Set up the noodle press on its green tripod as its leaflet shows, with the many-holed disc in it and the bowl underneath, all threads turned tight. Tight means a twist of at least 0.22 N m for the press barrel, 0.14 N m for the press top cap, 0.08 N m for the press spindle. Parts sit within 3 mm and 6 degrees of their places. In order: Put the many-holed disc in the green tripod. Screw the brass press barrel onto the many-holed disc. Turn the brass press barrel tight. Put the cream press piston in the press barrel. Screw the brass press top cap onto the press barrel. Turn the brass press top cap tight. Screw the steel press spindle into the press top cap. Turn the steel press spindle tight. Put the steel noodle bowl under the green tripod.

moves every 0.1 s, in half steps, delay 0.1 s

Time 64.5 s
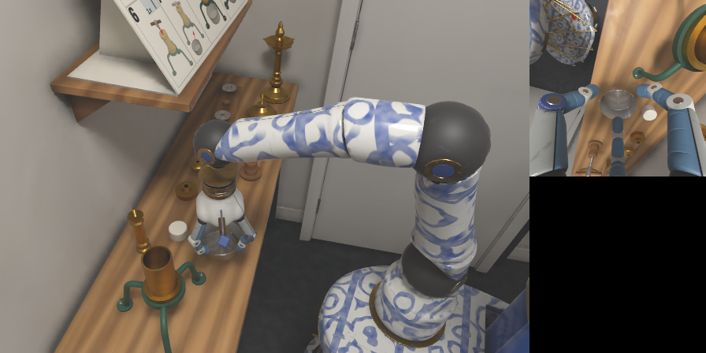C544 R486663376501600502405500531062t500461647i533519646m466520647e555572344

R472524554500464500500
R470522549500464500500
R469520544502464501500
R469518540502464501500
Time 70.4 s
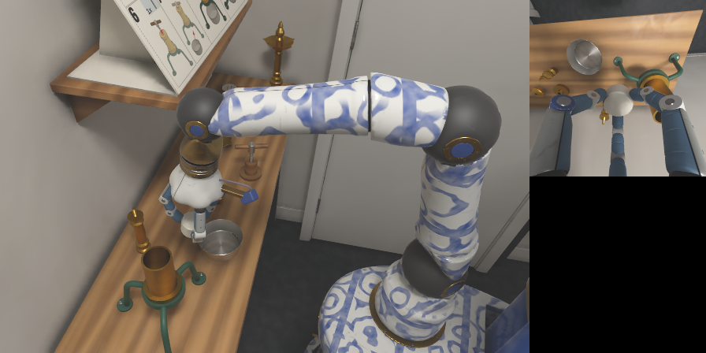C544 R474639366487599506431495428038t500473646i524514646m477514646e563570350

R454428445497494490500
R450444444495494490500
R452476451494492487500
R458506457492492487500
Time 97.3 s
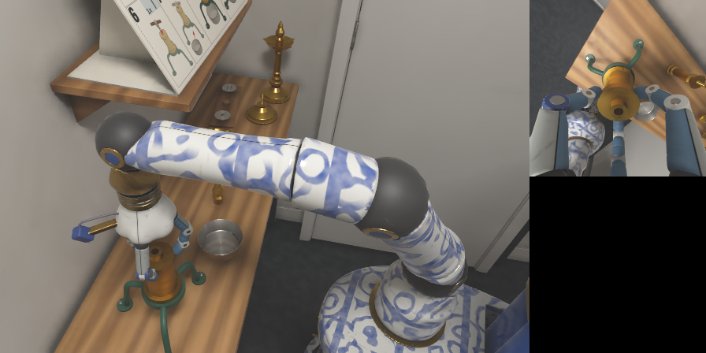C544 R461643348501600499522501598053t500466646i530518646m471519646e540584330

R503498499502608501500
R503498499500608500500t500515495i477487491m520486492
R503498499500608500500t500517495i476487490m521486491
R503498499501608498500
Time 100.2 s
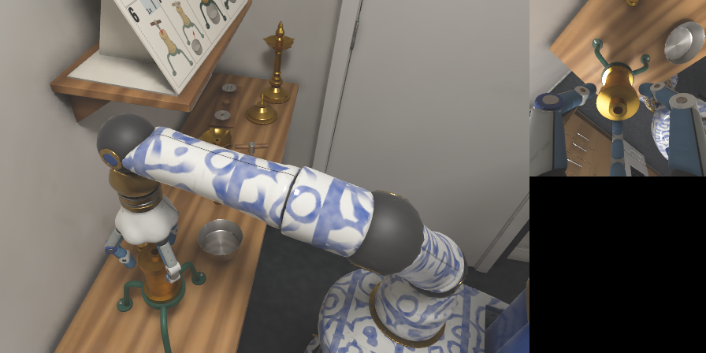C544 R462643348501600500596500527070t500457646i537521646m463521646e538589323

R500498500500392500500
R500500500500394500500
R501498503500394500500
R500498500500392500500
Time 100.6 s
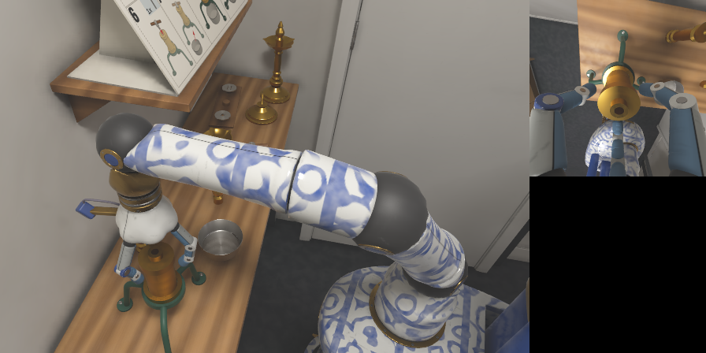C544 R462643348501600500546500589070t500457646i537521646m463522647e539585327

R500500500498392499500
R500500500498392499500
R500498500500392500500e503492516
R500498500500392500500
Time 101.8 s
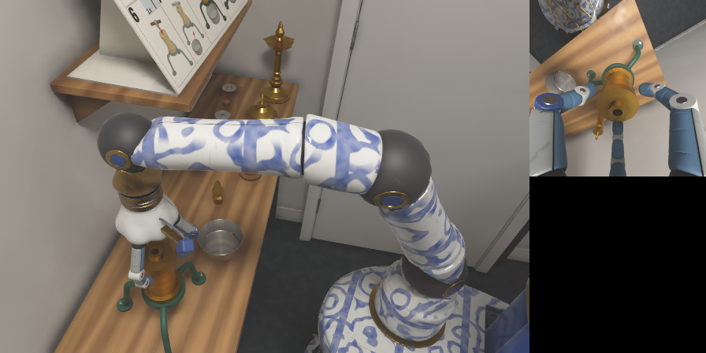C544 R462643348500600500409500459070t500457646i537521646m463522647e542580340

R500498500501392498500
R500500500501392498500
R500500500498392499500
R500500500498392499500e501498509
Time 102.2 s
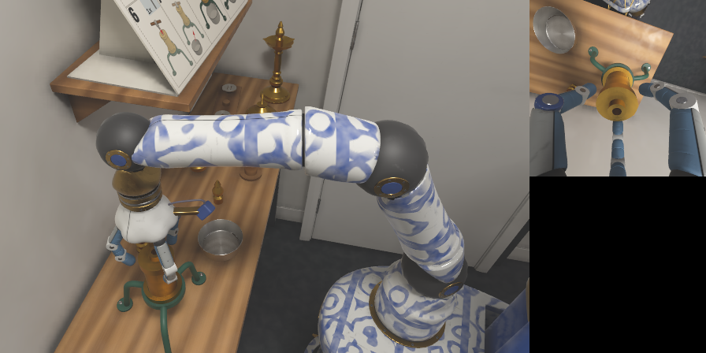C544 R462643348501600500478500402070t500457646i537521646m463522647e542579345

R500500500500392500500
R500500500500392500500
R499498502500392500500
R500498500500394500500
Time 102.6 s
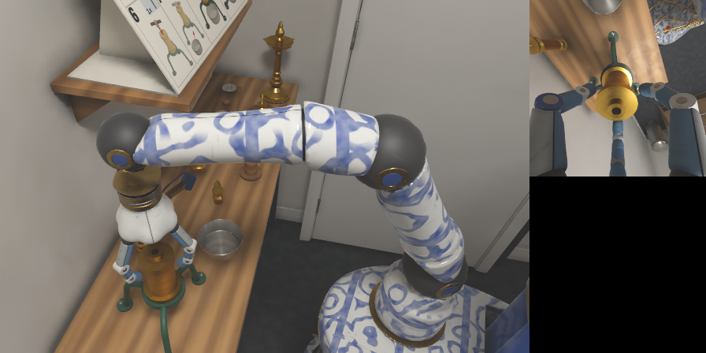C544 R462643348501600500547499412070t500457646i537521646m463522647e542579347

R500500500500392500500
R501500503500396500500
R500500500500420500500
R501500498500452500500
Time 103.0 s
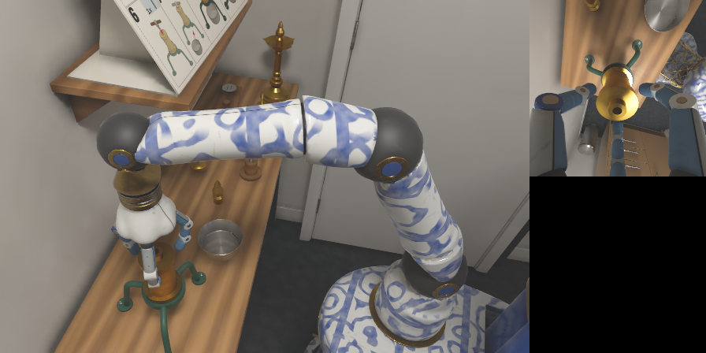C544 R462643348501600500597499476070t500457646i537521646m463522647e542578351

R500500500500476500500
hold
hold
Rt500502500i498499500m503498500
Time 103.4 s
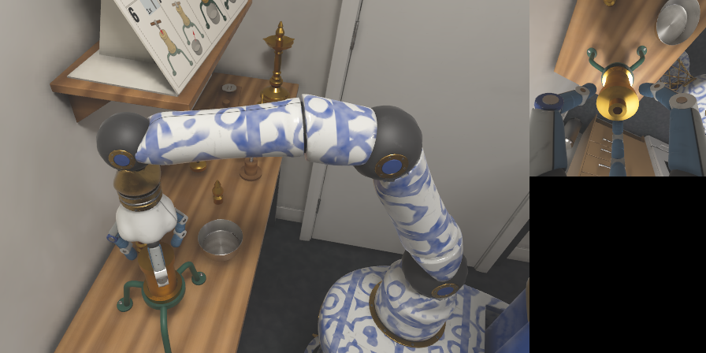C544 R462643348501600500599499486070t500457646i537521646m463522647e542578351

Rt500505500i496498500m504497500
Rm504497500
Rt500505500i496498500m505497500
Rt500505500i496498500m505497500
Rt500505500i496498500
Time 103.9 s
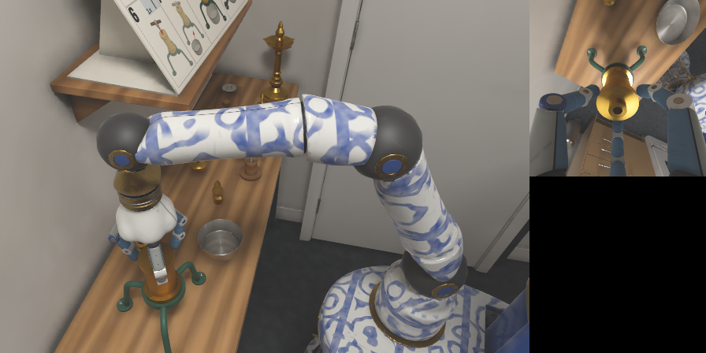C544 R462643348501600500599499486060t500462646i533519646m467519647e542578351

Rt500503499i496498499m505498498
Rt500511497i486492496m515492495
Rt500519493i476486490m524486489
Rt500522492i473484488m527485488
R500498500500502500500m525485488
R500498500500516500500t500520493i475485489m525486489
R502500501500536500500i476485489m524486489
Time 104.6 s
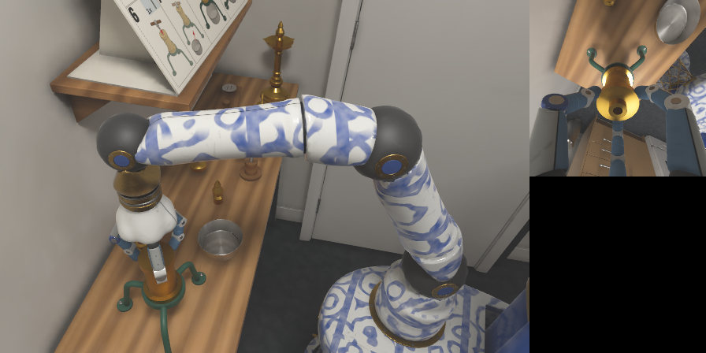C544 R462643348501600500599499485053t500465646i530518646m471517646e542578351

R502500501500566500500i476485490m523486490e501500485
R502500501500594500500
R502500501500606500500
R502500501500606500500
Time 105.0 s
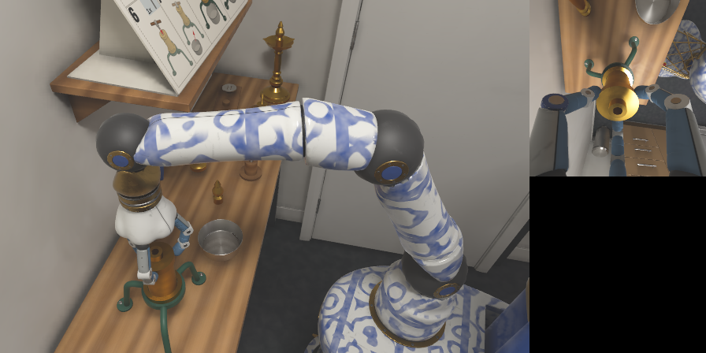C544 R461643348501600500581499442053t500465646i530517646m471516646e542578349

R502498501500606500500
R502498501500608500500
R503500499500608500500
R503500499500606500500t500519494i478485491e501502479
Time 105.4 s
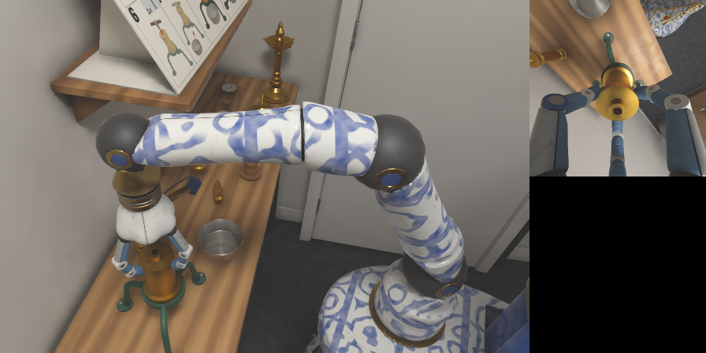C544 R461643348501600500513499401053t500465646i530518646m470516646e542579347

R503498499500608500500
R503498499500608500500
R503498499500608500500i479485491m524488490
R503498499500606500500m523488490
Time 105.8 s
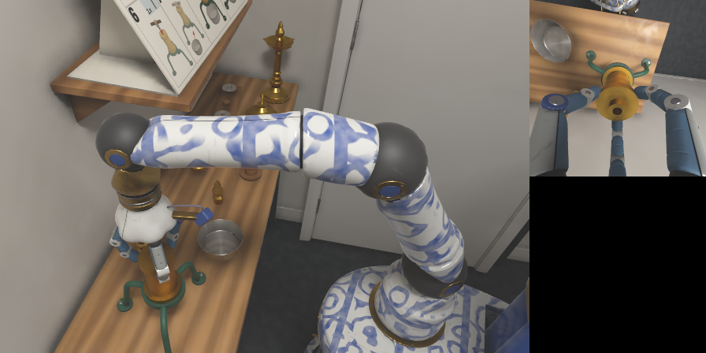C544 R461643348501600499430500429053t500465646i530518646m470516646e542579342

R503498499500606500500t500518494i480485491
R503498497500606500500m522487491e499506478
R503498497502608501500
R503498497500608500500
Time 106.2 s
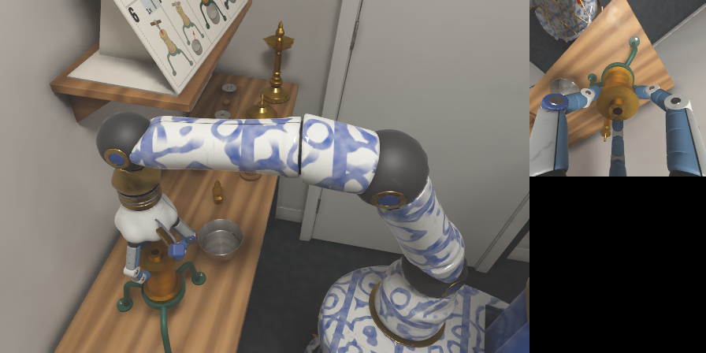C544 R461643349501600499400501492053t500465646i530518646m471517646e542580340

R503498497500608500500
R503498497500606500500
R501498496500608500500
R501498496500608500500e494510475
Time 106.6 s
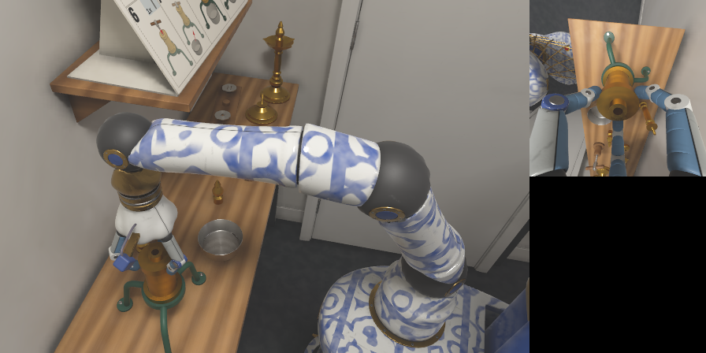C544 R462643349501600499433501574053t500466646i531518646m471517646e541582335

R501498496500608500500
R501498496500606500500
R501498496500606500500
R501498496502606501500t500517494i479486491m520486491
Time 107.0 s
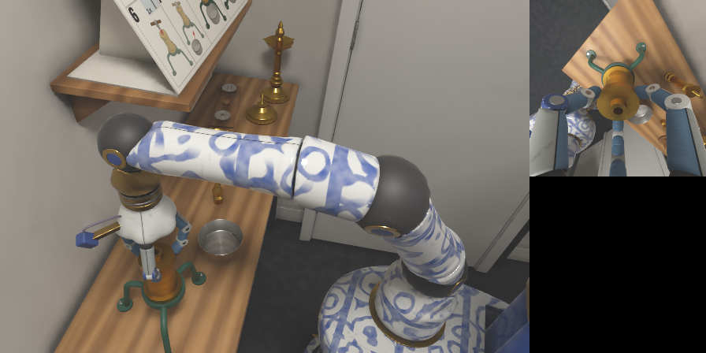C544 R462643349501600499499501600053t500465646i531518646m471517646e540583331

R501498496502608501500e491516471
R501498498500606500500
R501498498500606500500
R501498498500604500500
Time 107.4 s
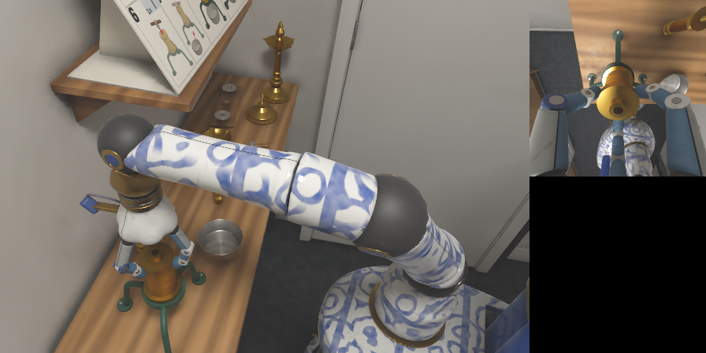C544 R462643348501600499578500562053t500465646i531517646m472517646e539587325

R501498498500588500500i477487491
R501498498500570500500
R500498500500560500500t500519494i474488490m518484491e492516482
R502498501501558498500
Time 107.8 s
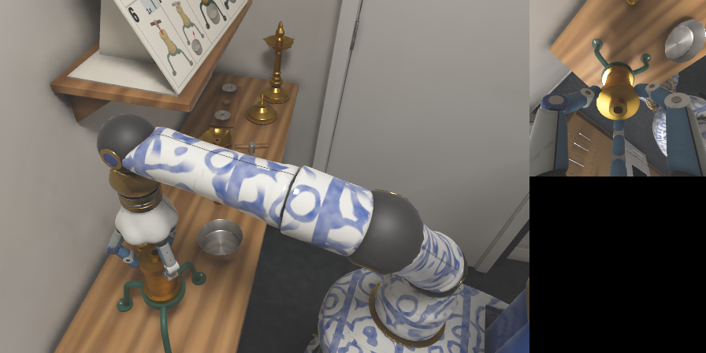C544 R461643348500600499600500505053t500465646i533515646m473518646e537590321

R502498501503552499500i473491490m516481491
R503500499500542500500t500519494i472496490m514478491
R503500499500524500500t500518494i473500491m511475491
R503500499500510500500t500517494i473504492m509474492
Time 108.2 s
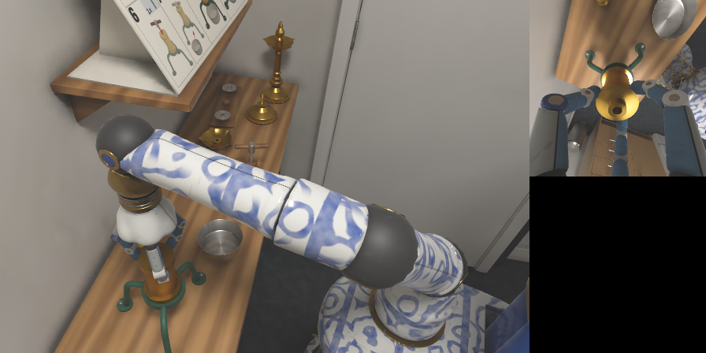C544 R461643348500600500597499474053t500464646i534509645m476523646e536591320

Rt500517495i473505493m508473492
Ri473506493m508472492
Rt500514496i480498494m509480494
Rt500505499i493499499m503494499
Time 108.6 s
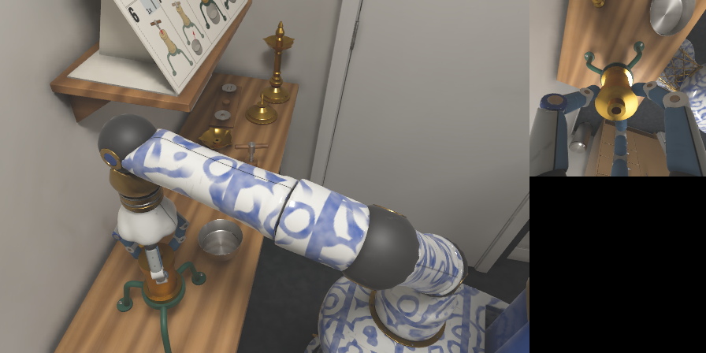C544 R462643348500600500596500472053t500463646i532512646m475521646e536591319

Rt500500499i501499500m500501500
Rt500499500i501500500m499501500
R500500500t500499500i501501500m498501500
Rt500499500i501501500m497501500
Rt500495500i504505500m493502500
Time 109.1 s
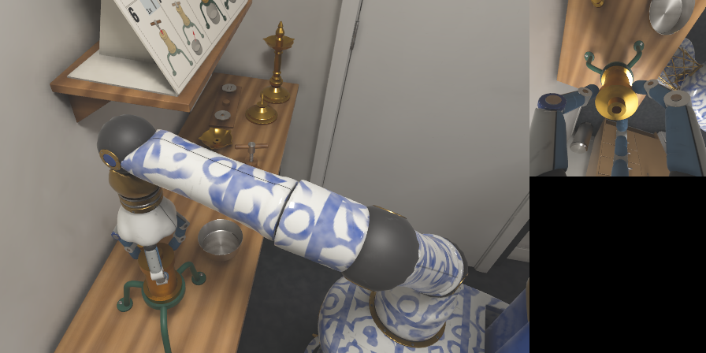C544 R462643348500600500596499470059t500461646i536511646m474523646e536592319

Rt500494500i504507500m491500500
Rt500496500i502508500m492499500
Rt500500501i499506500m494498500
Rt500501500
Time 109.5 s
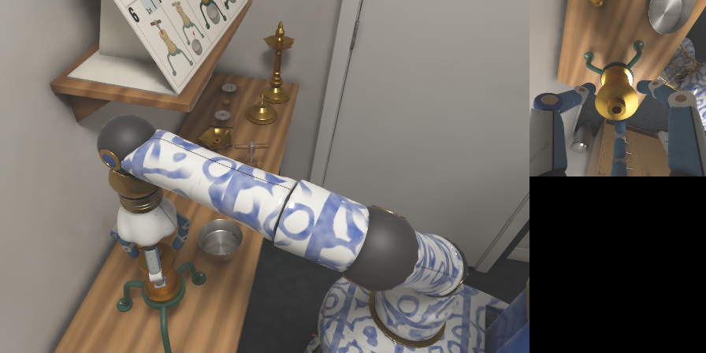C544 R462643348501600500595499470069t500456646i539517646m466524646e536592319

hold
Rm499499501
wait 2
R502480501i500501500
R505462504500496500500
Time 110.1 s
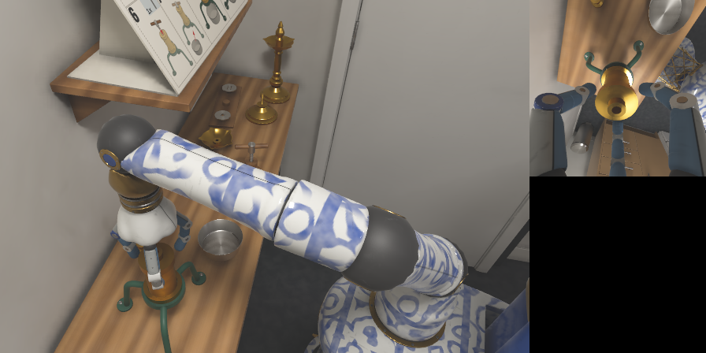C544 R462643348501600500595499470070t500457646i538521646m463522647e536592319

R515456516502486501500
R527458527504476501500
R534466536506468502500
R538478541506464502500
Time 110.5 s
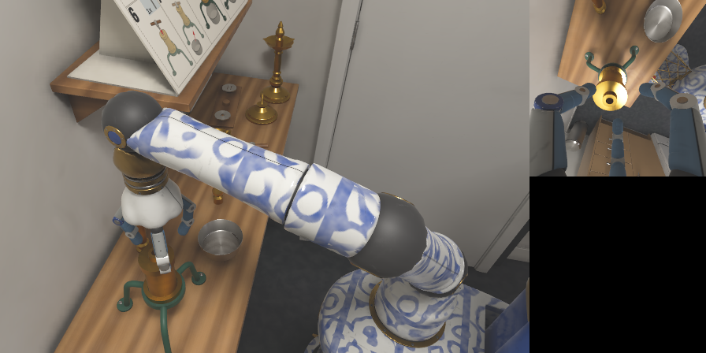C544 R465635351500600501598500480070t500457646i537522646m463522647e539588322

R540488542504464499500
R543494545504464499500
R544500550504464499500
R547506553504466499500
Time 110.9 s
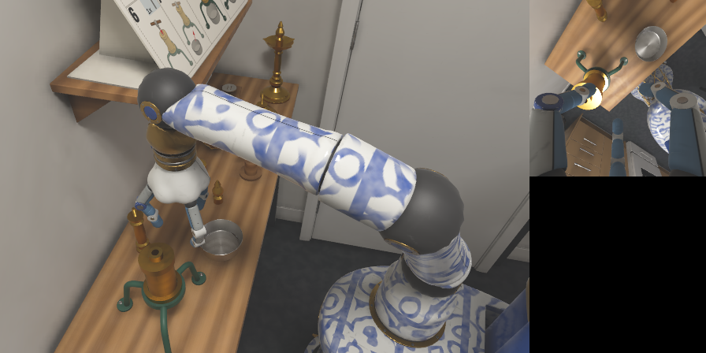C544 R474632361498600504600502508070t500457646i537522646m463522647e548581325

R549514558504464499500
R552522563504464499500e543474528
R551528570503464499500
R548532575503464497500
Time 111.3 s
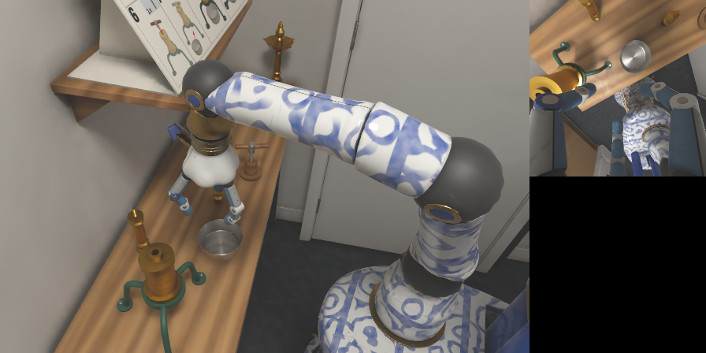C544 R484635374496600506594502534070t500457646i537522646m463522647e558574332

R545532582503464497500
R540530584501464496500
R535528587501464496500
R529524589503464497500
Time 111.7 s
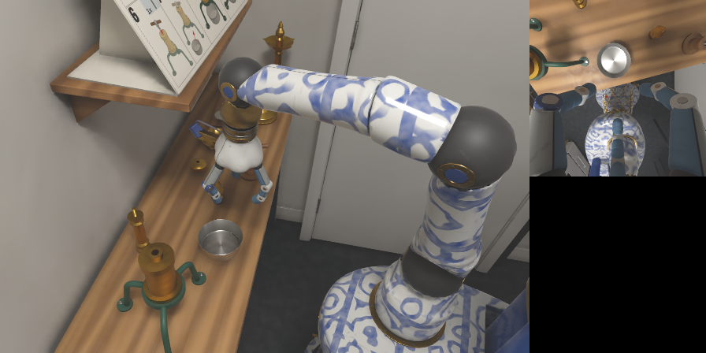C544 R495643394496600505579499562070t500457646i537522646m463522647e563570344

R527520590503464497500
R522518593501464496500
R515518593501464496500
R514516592501464496500
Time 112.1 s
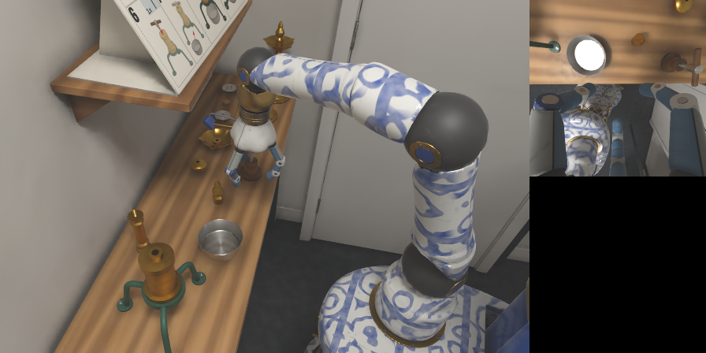C544 R501648414497600505559497581070t500457646i537522646m463522647e554572351

R511514587501464498500
R507516586501462498500
R504520582501462498500
R501520579501464498500
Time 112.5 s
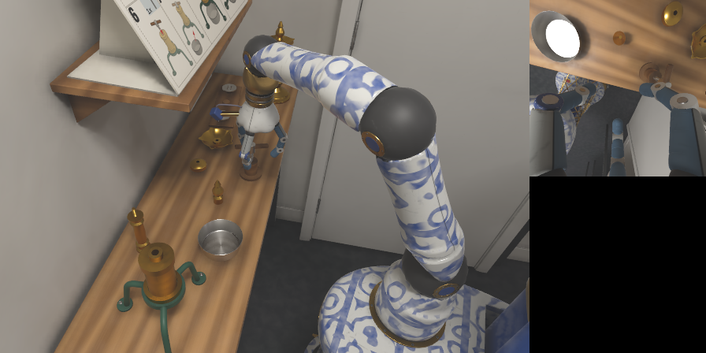C544 R503651433498600504534496594070t500457646i537522646m463522647e544578363

R499522572499464497500
R496526564499464497500
R492530559499464497500
R490532552496466499500
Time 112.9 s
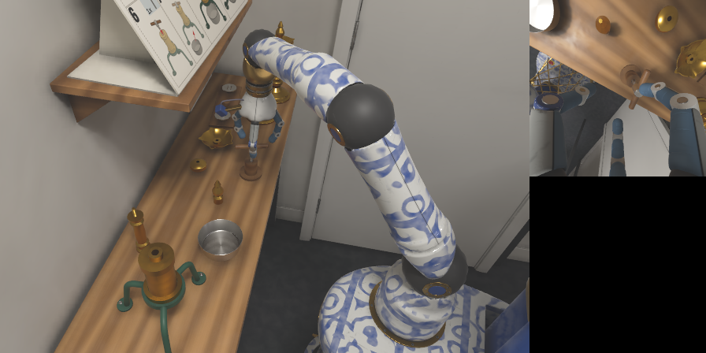C544 R502656446499600503510497599070t500457646i537522646m463522647e539583372

R490532541496470499500
R490528526498478499500
R495516513500488500500
R499504504
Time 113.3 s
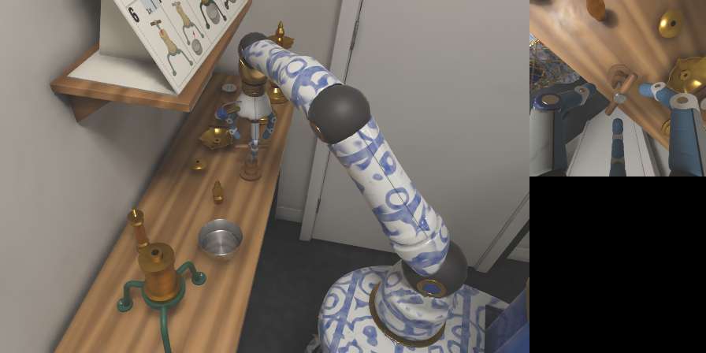C544 R500663456500600500486500599070t500457646i537522646m463522647e534590383

hold
hold
hold
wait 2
R502516501500502500500t500505500i496497500m505497499
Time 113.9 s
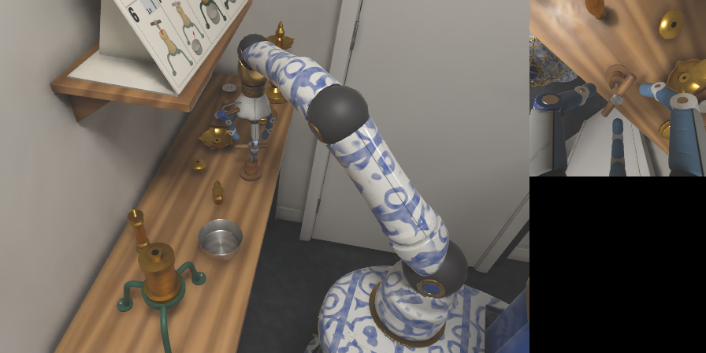C544 R500663456500600500486500599070t500457646i537522646m463522647e534590383

R504534501500504500500t500510500i491495500
R504542501500504500500t500507500e485512499
R504544501t500505500i496498500m504498500
R500540500t500503500i498499500m504498500
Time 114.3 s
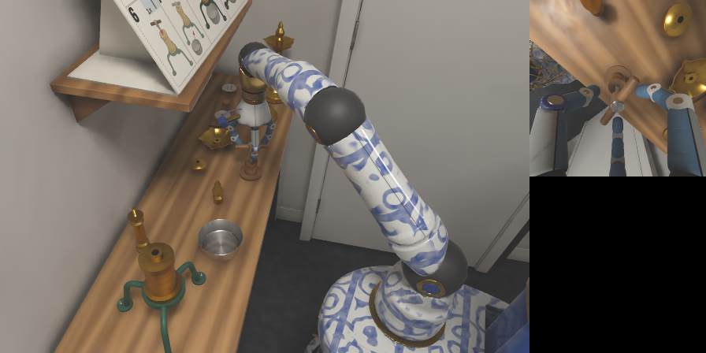C544 R501669456500600500488500599057t500464646i531518646m467519646e533592383

R500532500
R500518500t500506498i492496498m507496498
Rt500501500i499499500m501499500
Rt500505499i494497499m506496499
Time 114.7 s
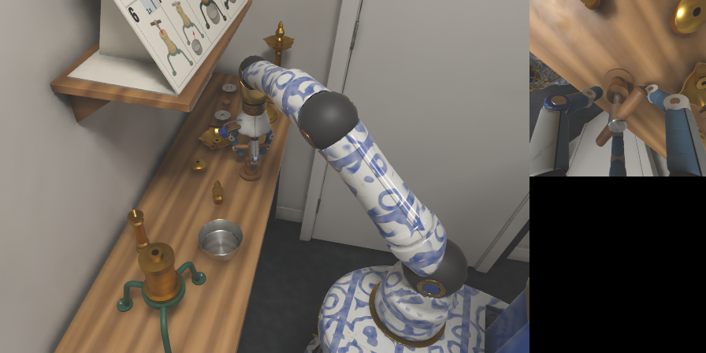C544 R501676456500600500488500599050t500468646i528517646m471517646e531594384

Rt500498501i503501501m498501501
Rt500498501
hold
hold
R499498497
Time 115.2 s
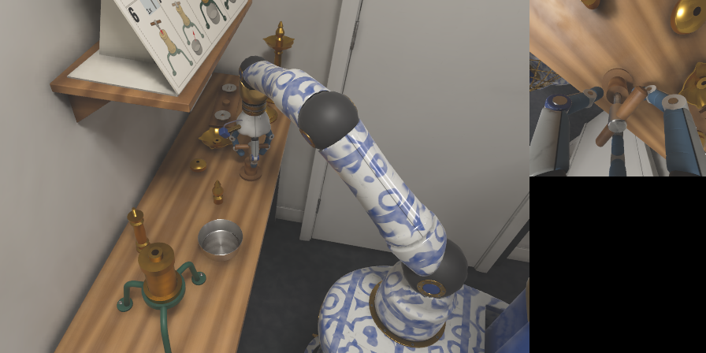C544 R501676456500600500488500599049t500468647i528516646m472516646e531594384

R497496497
hold
R500498500
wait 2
Rt500503500i498499501m502499501
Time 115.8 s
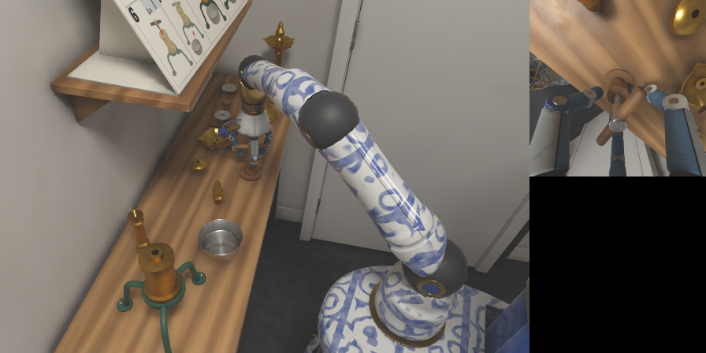C544 R500676456500600500488500599049t500468647i528516646m471516646e531593383

Rt500505500i496498501m504498501
Rt500505500i496498500m504498500
Rt500505500i495497500m505497500
Rt500505500i495497500m505497500
Rt500505500i495497500m505497500
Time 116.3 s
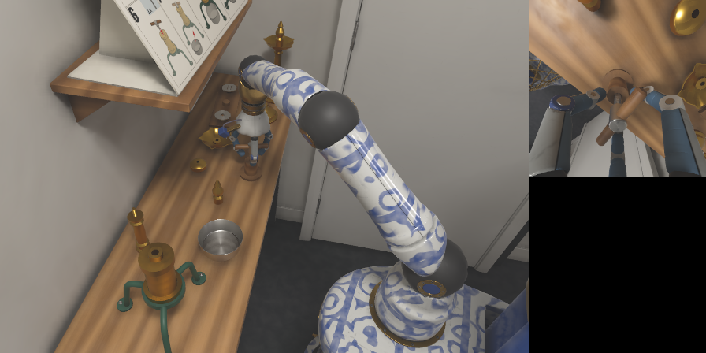C544 R500676456500600500488500599039t500474647i524514647m476514647e531593383

Rt500505500i495497500m505497500
Rt500505500i495497500m505497500
Rt500505500i495497500m505497500
Rt500505500i495497500m505497500
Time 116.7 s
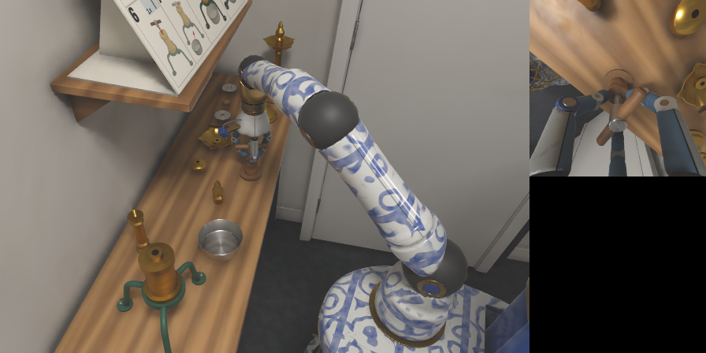C544 R500676456500600500488500599026t500480647i518510647m482511647e531593383

Rt500505500i495497500m505497500
Rt500505500i495497500m505497500
Rt500505500i495497500m505497500
Rt500505500i494497500m505497500
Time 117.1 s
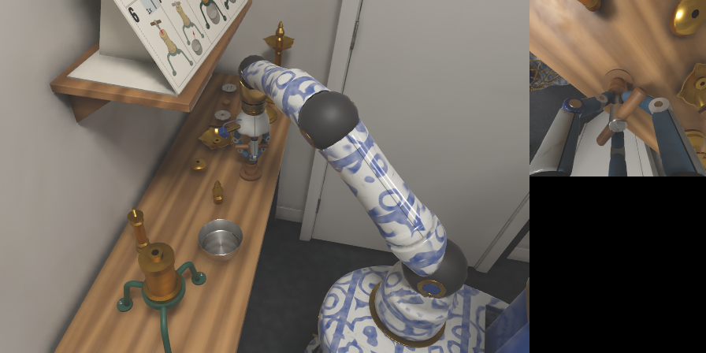C544 R500676456500600500488500599015t500485647i513508647m486508647e531593383

Rt500505499i494497499m505497499
Rt500500499i499499499m506497499
Rt500503498i495496497m504498498
Rt500508497i490493494m509495495
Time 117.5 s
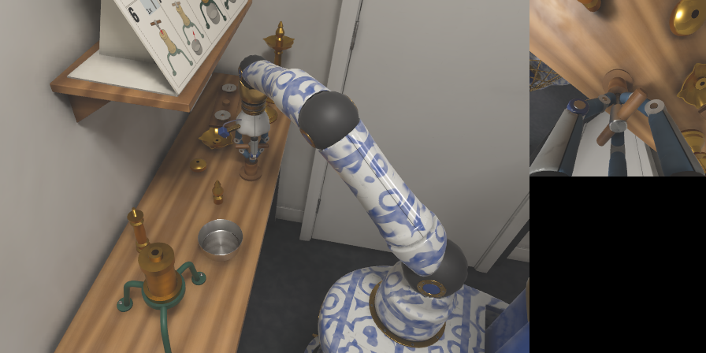C544 R500676456500600500488500599008t500488647i511507648m490506648e531593383

Rt500510496i487493493m509494494
hold
R500498500
R500490500m509495494
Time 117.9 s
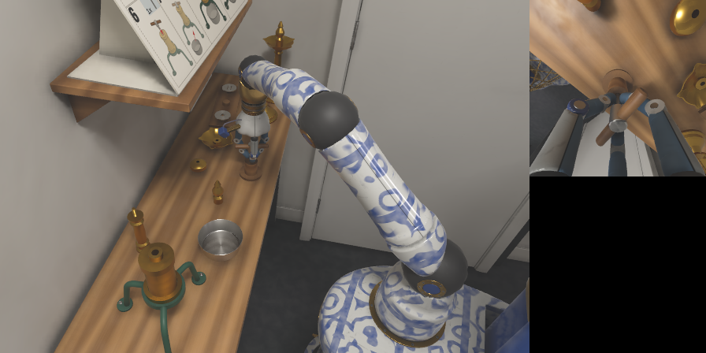C544 R500676456500600500488500599006t500489647i510506647m491505647e531593383

R502480501i489492493
R502472501
R500468500
R500466500t500510495i488491493m511494494
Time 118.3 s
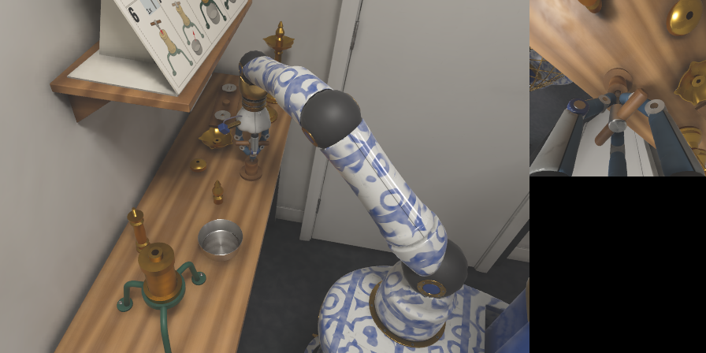C544 R501672456500600500488500599006t500489647i510506647m491505647e532592383

R500468500t500511495i486491492m512494493
R500472500t500512494i485490491m514493492
R500478500
R500486500i485489490
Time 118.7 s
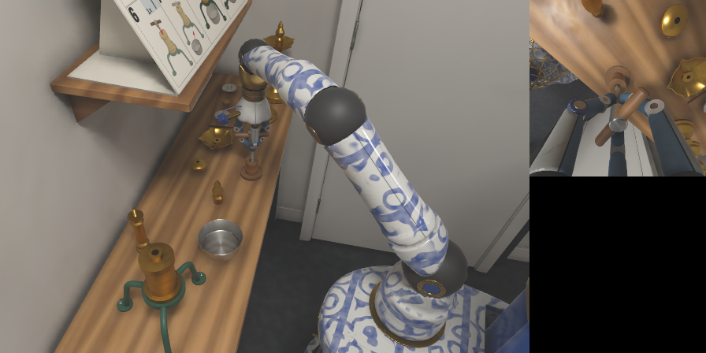C544 R500666456500600500488500599006t500489647i510506647m491505646e533591383

hold
hold
hold
R502490482500490500500
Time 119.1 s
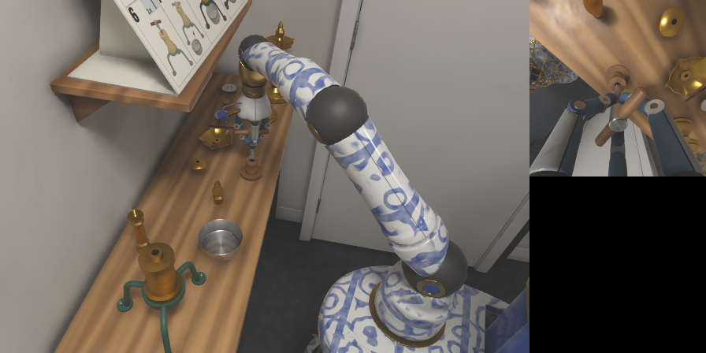C544 R500664456500600500488500599005t500489647i510506647m492505646e534591383

R503478463500478500500
R504468448500470500500
R506468443500466500500
R507466439498462499500
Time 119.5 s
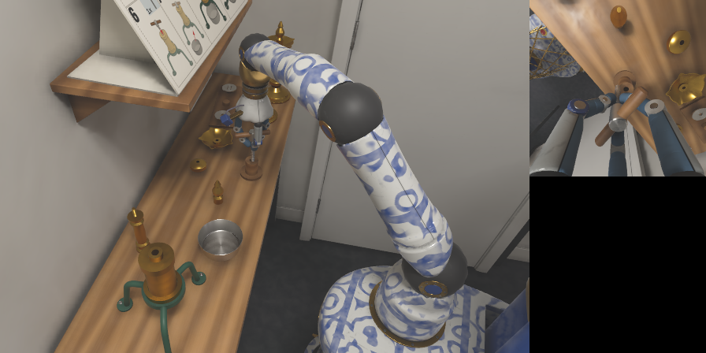C544 R501659448500600500471500596005t500489647i510506647m492505646e537585377

R506464436499462497500
R505466438501464498500
R505466438500464500500
R508466437498464499500
